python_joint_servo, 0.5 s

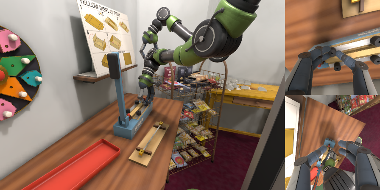R joints 10 7 118 22 -91 151, 527 -255 292, 0 0 -100, -90 -44 0, 30, tips 0 -24 146, 12 23 147, -12 23 147. L joints -44 25 57 -34 -96 -68, 486 -94 84, -2 -5 -100, 38 92 -6, 14, tips 0 17 145, 12 -14 145, -12 -14 146. Torso joints 826. Base. Camera 272 569 382, 31 -88 -35, -94 -34 2
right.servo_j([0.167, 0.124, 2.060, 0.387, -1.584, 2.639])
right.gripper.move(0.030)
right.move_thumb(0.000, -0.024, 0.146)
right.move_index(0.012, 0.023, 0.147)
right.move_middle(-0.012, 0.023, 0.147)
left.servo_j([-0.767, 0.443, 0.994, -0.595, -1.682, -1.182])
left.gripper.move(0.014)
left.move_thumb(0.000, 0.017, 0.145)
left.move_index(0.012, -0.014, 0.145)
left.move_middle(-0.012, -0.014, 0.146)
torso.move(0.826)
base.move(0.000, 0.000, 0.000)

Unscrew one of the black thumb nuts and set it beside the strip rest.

right.move_thumb(0.000, -0.024, 0.145)
right.move_index(0.012, 0.023, 0.146)
right.move_middle(-0.012, 0.023, 0.146)
left.servo_j([-0.672, 0.606, 0.723, -0.051, -1.967, -0.074])
left.gripper.move(0.000)
left.move_thumb(0.000, 0.003, 0.140)
left.move_index(0.012, -0.006, 0.143)
left.move_middle(-0.012, -0.003, 0.142)
